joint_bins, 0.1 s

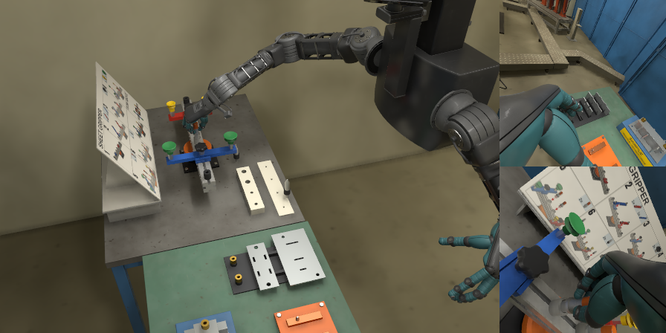R joints 56 60 -63 95 34 -72 37, 612 -432 183, -5 -37 -93, 99 -12 -1, 10, tips 14 35 124, 23 58 124, 6 61 125, -10 44 55. L joints -21 37 74 135 66 -97 76, 327 543 403, 63 -45 -62, -40 -89 24, 96, tips 15 12 123, 21 -106 124, 4 -106 125, -13 -107 122. Torso joints 407. Base. Camera 908 959 1202, -26 -71 -65, -93 36 -3

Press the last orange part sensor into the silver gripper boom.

126 127 127 127 126 130 129 0 128 128 128 128 128 128 128 128 128 128 128 128 128 128 128 128 128 128 128 255 128 128 128 128 128 128 128 128 128 128 128 128 128 128 128 128
